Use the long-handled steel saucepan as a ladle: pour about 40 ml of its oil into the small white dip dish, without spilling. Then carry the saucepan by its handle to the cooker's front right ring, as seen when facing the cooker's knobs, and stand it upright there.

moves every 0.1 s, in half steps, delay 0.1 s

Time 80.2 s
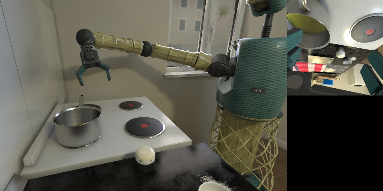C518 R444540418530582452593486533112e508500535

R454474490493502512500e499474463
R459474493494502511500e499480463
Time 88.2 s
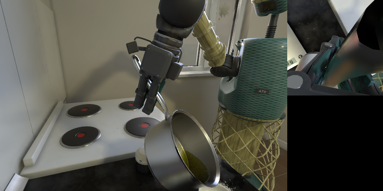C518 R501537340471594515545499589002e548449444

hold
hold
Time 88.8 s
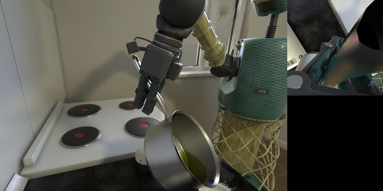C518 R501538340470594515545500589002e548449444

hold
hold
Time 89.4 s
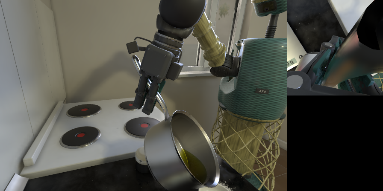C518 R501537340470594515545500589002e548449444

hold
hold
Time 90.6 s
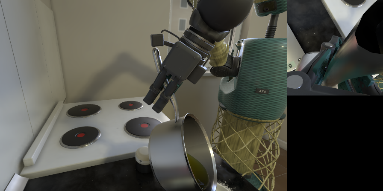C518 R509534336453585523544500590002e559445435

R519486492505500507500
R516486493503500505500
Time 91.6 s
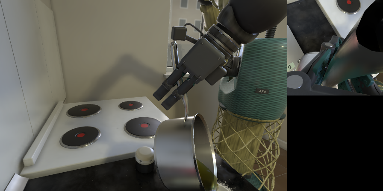C518 R514531334445579528544500590002e568443429

hold
R502492501
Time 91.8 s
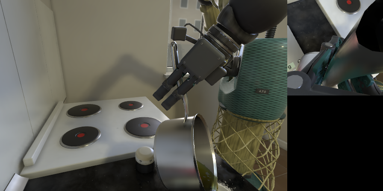C518 R514531334445579528544500590002e568443429

R500490500
hold
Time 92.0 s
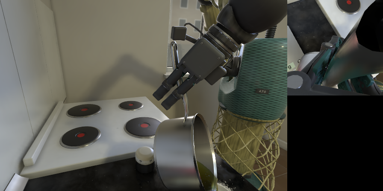C518 R514530334445579528544500590002e568443429

hold
hold
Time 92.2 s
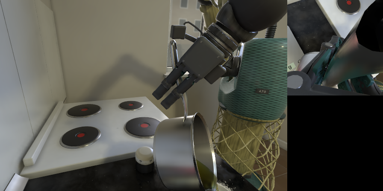C518 R513530334445579528545500590002e568443429

hold
R506492499500500500500
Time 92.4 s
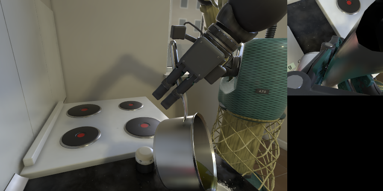C518 R513530334445579528544500590002e568443429

R508490499500500503500
hold
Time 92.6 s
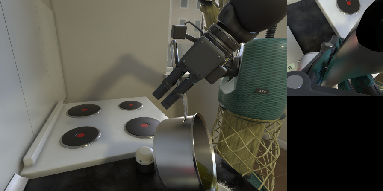C518 R514530334444578528544500590002e568443429

R506492499
hold
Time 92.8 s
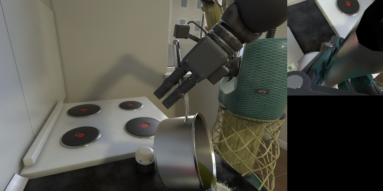C518 R514529334443577528544500590002e569443429

hold
hold
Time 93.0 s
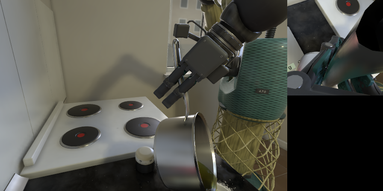C518 R514529334443577528545500590002e569443429

hold
hold
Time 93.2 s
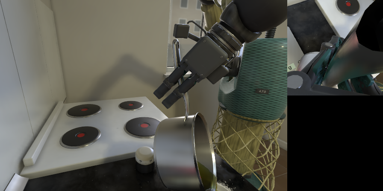C518 R514529333443577528545500590002e569443429

hold
hold
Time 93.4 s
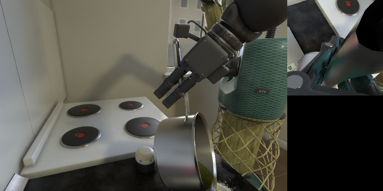C518 R514529333443577528544500590002e569443429

hold
R497498503497500495500
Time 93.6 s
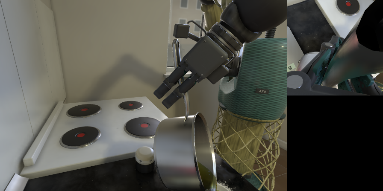C518 R514529333443577528544500590002e569443429

R492502506495500491500
R480508512493500484500
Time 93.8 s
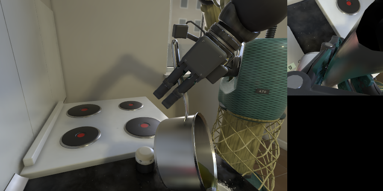C518 R514530334445579527544500590002e568443429

R470514517489500478500
R462516521486500473500
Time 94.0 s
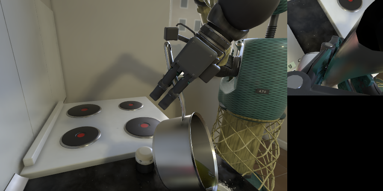C518 R511531335450583525544500590002e565444432

R458514523486500470500
R458510523483500468500
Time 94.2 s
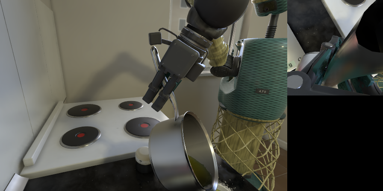C518 R507534337458588521544500590002e558445436

R458506523483500468500
R460498521481500466500
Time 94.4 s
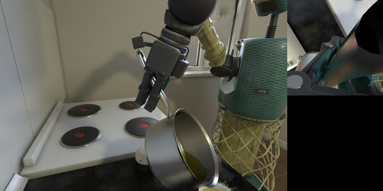C518 R502535340469594516545500590002e550448442

R461496522481500466500
R462504531484498466500e440534557
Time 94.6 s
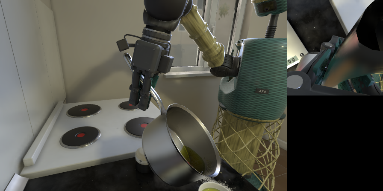C518 R497536342481598510544500590002e542452448

R463512542485496467500e439538562
R462524559485492467500e432546577
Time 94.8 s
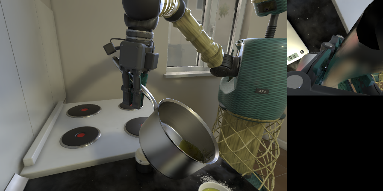C518 R493537346493600505543499590002e536456454

R461536574485488467500
R459544582487486466500
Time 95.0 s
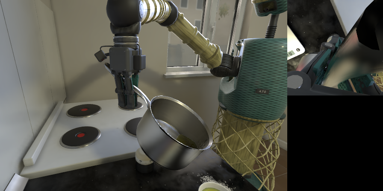C518 R488540353504600500539499592002e529460462

R459546585488486467500
R462546585488486467500
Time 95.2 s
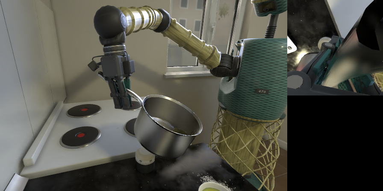C518 R483546362516599496533498594002e521467472

R463544586488486467500
R462540588488486467500
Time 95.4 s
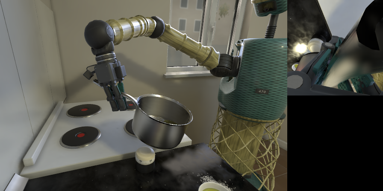C518 R478553373530595494526499597002e513478484

R461536589490486471500e469556563
R463528596494486479500
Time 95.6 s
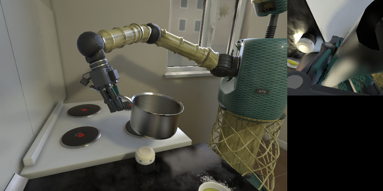C518 R474556381537592492521500598002e511481488

R466516599496484486500
R469506601499482489500
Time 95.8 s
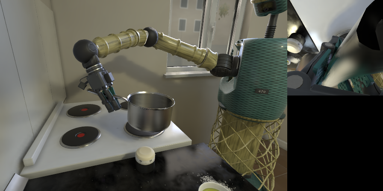C518 R470560392542591494515500599003e509486495

R469500601501484493500
R469500601501484493500
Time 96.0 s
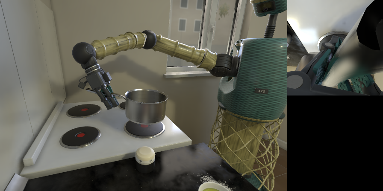C518 R464562405544590497505501600003e507490505

R472500604501482493500
R472500604501482493500
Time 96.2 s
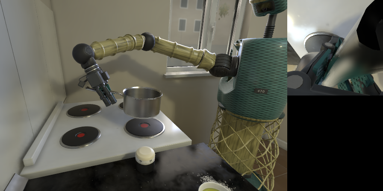C518 R461562414544590500499501600003e506491509

R472500601501484493500
R472498601502484491500e499524543
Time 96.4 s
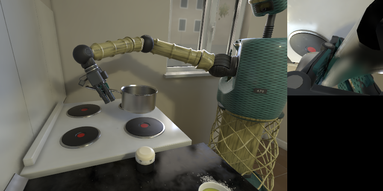C518 R457563425544590503491501600003e506494516

R473500602504482493500
R475498601502482494500
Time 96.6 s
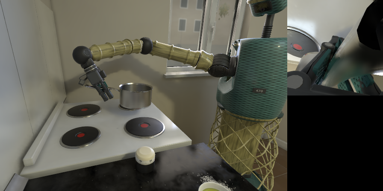C518 R453564437545589506484501599003e506497523

R476500599502484494500
R479510592504486493500
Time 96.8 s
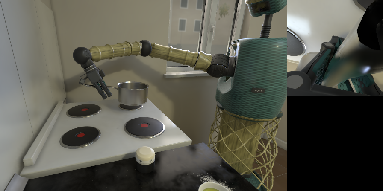C518 R449565448544589509477502597003e507500530

R485526578505488494500
R498536547504492495500
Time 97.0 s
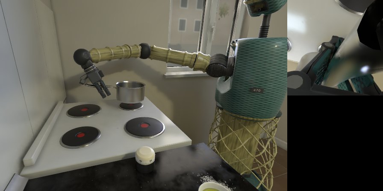C518 R444570460543589512470502595002e507506538

R510536519
R516526503
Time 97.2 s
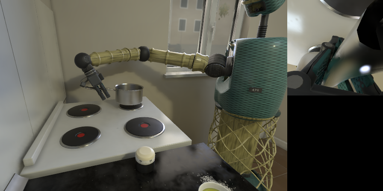C518 R443575463543590512469502595002e507509541

R517514498
R518498497
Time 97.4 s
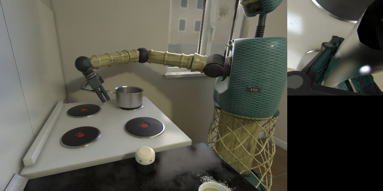C518 R443578463542590512469502595002e508510541

R520490498506498492500
hold
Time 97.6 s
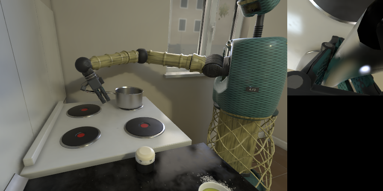C518 R443578463542590513469501595002e508510541

R521492496506498489500
R522496495
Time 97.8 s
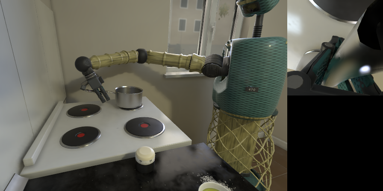C518 R443577463543590513469501595002e508509541

hold
R522502495
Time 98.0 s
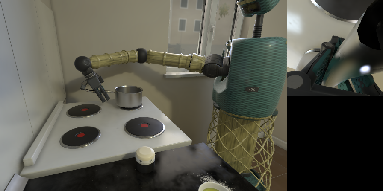C518 R442577463543589513469501595002e508509541

R523508493
R523512493
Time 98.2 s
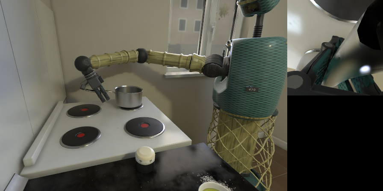C518 R442577463543590513469501595002e508509541

R522514495
R524514496
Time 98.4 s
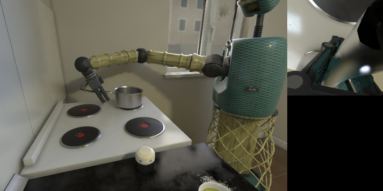C518 R442578463542590513469501595002e508509541

R524514496
R517514498
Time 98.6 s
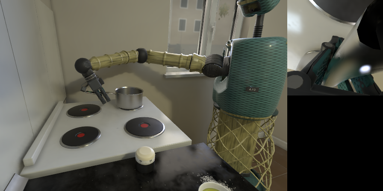C518 R444579462544589514468501595002e507509540

R510512500
R509486505
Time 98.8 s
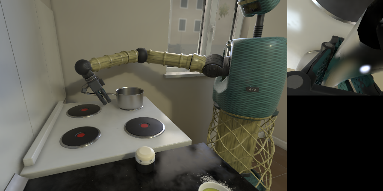C518 R445581462545588515468500595002e507509539

R507482504
R510490500
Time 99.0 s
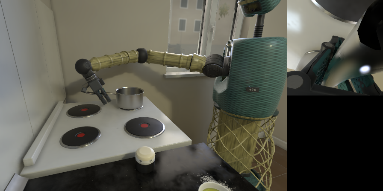C518 R444579463543589514468500595002e507509540

hold
hold
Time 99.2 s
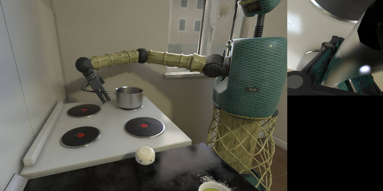C518 R444578463543589513469501595002e508510541

hold
R518504500503498497540
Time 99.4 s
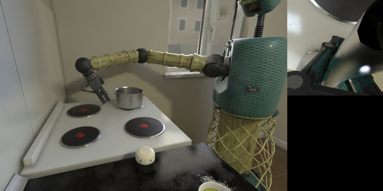C518 R444579462543589514469500595002e507510541

R517504498503500497540
R510504500502500494539
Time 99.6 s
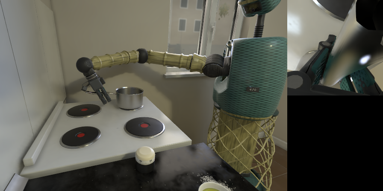C518 R445579462541590514468500595021e508510542

hold
R507502501502500494517
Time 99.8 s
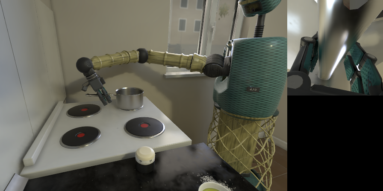C518 R445579462542589514468500595050e507510541

R506492502
R504476501500500497517
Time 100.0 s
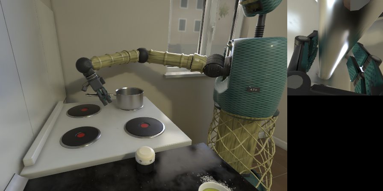C518 R445578462543589515468500595067e507509540

R506454499500500497500
R504436498502500494512
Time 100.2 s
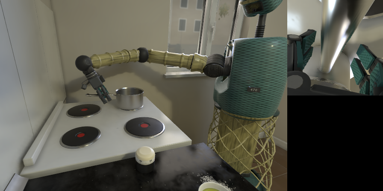C518 R445574462543589514468500595079e507509541

R500422497505500491500
R498416496504500488512
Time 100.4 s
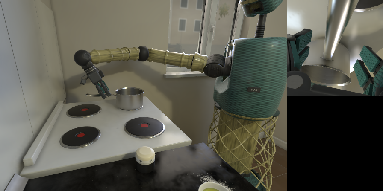C518 R444566462545588515468500595090e508507540

R499418494504498488500e492448424
R499430494504498488512e499434416
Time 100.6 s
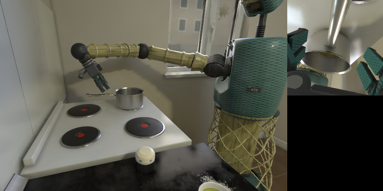C518 R443557462548586516468500595101e508502537

R499448494505500491500e500440418
R501468496e497464431
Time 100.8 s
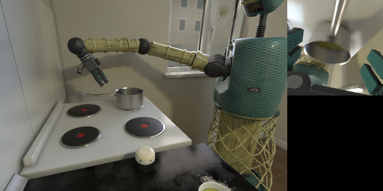C518 R443549461552584518468500595112e509494532

R503488500503500497500e491494444
hold
